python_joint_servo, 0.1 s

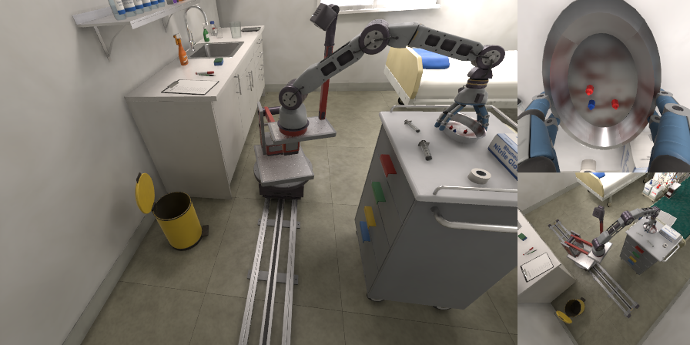R joints -57 45 59 -12 73 -13, 748 572 942, 20 -6 -98, 29 96 0, 126, tips 19 -75 145, 18 72 146, -18 71 147, -18 -73 146. Torso joints 291. Base. Camera 1495 -299 1493, -76 5 -65, 13 99 -7
arm.servo_j([-0.993, 0.787, 1.034, -0.212, 1.271, -0.228])
arm.gripper.move(0.126)
arm.move_thumb(0.019, -0.075, 0.145)
arm.move_index(0.018, 0.072, 0.146)
arm.move_middle(-0.018, 0.071, 0.147)
arm.move_ring(-0.018, -0.073, 0.146)
torso.move(0.291)
base.move(0.000, 0.000, 0.000)

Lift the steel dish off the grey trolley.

arm.servo_j([-0.993, 0.781, 1.007, -0.213, 1.305, -0.234])
arm.gripper.move(0.115)
arm.move_thumb(0.018, -0.066, 0.148)
arm.move_index(0.018, 0.056, 0.151)
arm.move_middle(-0.018, 0.047, 0.152)
arm.move_ring(-0.018, -0.046, 0.152)
